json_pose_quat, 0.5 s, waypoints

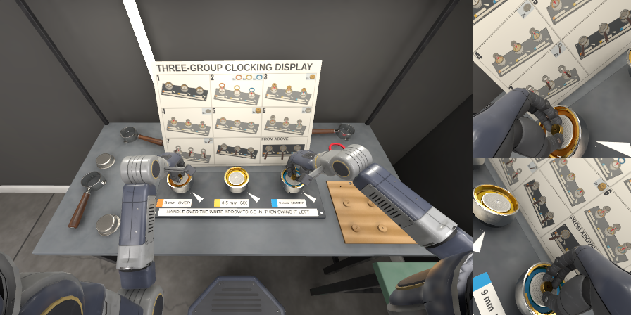R 472 -203 66, -1 -1 -100, 87 49 -1, 10, tips 13 34 124, 24 59 126, 6 57 124, -10 40 59, -21 40 53. L 472 200 65, -1 0 -100, -100 4 1, 9, tips 16 -33 124, 25 -58 126, 5 -57 125, -10 -40 59, -21 -40 53. Base. Head 0 53. Camera 107 -1 658, 60 0 -80, 0 -100 0
{"right": {"position": [0.472, -0.203, 0.066], "rotation": [0.002, -0.504, -0.864, 0.005], "gripper": 0.010, "thumb": [0.013, 0.034, 0.124], "index": [0.024, 0.059, 0.126], "middle": [0.006, 0.057, 0.124], "ring": [-0.010, 0.040, 0.059], "little": [-0.021, 0.040, 0.053]}, "left": {"position": [0.472, 0.200, 0.065], "rotation": [0.003, 0.694, -0.720, -0.003], "gripper": 0.009, "thumb": [0.016, -0.033, 0.124], "index": [0.025, -0.058, 0.126], "middle": [0.005, -0.057, 0.125], "ring": [-0.010, -0.040, 0.059], "little": [-0.021, -0.040, 0.053]}, "base": [0.000, 0.000, 0.000], "head": [0.000, 0.925]}

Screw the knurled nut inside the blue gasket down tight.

{"right": {"position": [0.472, -0.201, 0.066], "rotation": [0.002, -0.853, -0.522, 0.005], "gripper": 0.000, "thumb": [0.018, 0.049, 0.119], "index": [0.022, 0.048, 0.122], "middle": [0.005, 0.051, 0.122], "ring": [-0.010, 0.040, 0.058], "little": [-0.021, 0.041, 0.051]}, "left": {"rotation": [0.004, 0.316, -0.949, -0.001], "gripper": 0.000, "thumb": [0.015, -0.049, 0.119], "index": [0.023, -0.049, 0.123], "middle": [0.005, -0.050, 0.122], "ring": [-0.011, -0.042, 0.057]}}
